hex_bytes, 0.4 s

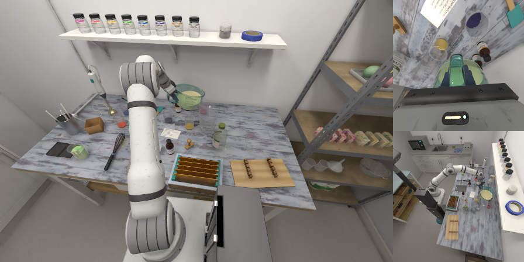R -135 541 786, 32 93 20, -57 2 82, 23. Base. Head -84 47. Camera 757, 0 73 68, 100 0 0

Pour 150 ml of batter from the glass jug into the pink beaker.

7CD7FA78C800800800FFF800800800800800
